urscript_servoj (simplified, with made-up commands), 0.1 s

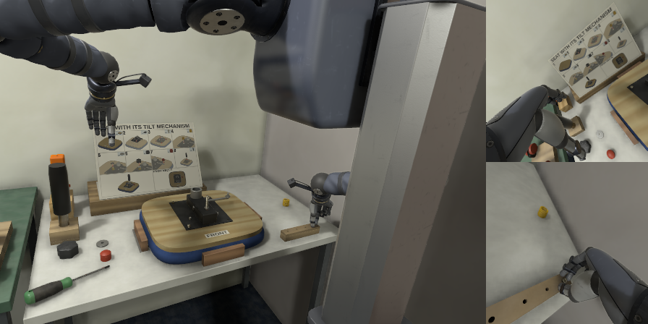R joints -14 15 -10 85 -26 -55 79, 369 -337 45, 0 0 -100, 63 -77 0, 11, tips 15 34 125, 24 60 126, 7 59 126, -10 40 66, -21 39 59. L joints 65 68 -84 106 47 -50 53, 549 333 356, 0 0 -100, -100 0 0, 96, tips 15 12 123, 21 -106 124, 4 -106 125, -13 -107 122, -28 -104 102. Torso joints 926. Base. Camera -361 409 589, 82 -47 -31, -47 -88 8
right: servoj([-0.2423, 0.2592, -0.1752, 1.4830, -0.4624, -0.9637, 1.3725])
right: rq_move(227)
right: set_thumb([0.015, 0.034, 0.125])
right: set_index([0.024, 0.060, 0.126])
right: set_middle([0.007, 0.059, 0.126])
right: set_ring([-0.010, 0.040, 0.066])
right: set_little([-0.021, 0.039, 0.059])
left: servoj([1.1348, 1.1858, -1.4595, 1.8513, 0.8153, -0.8773, 0.9244])
left: rq_move(0)
left: set_thumb([0.015, 0.012, 0.123])
left: set_index([0.021, -0.106, 0.124])
left: set_middle([0.004, -0.106, 0.125])
left: set_ring([-0.013, -0.107, 0.122])
left: set_little([-0.028, -0.104, 0.102])
set_torso([0.926])
set_base([0.000, 0.000, 0.0000])

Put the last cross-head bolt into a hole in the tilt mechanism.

right: rq_move(255)
right: set_thumb([0.015, 0.040, 0.125])
right: set_index([0.024, 0.054, 0.126])
right: set_middle([0.007, 0.053, 0.126])
right: set_ring([-0.010, 0.040, 0.065])
right: set_little([-0.021, 0.039, 0.058])
set_base([0.000, 0.000, 0.0002])
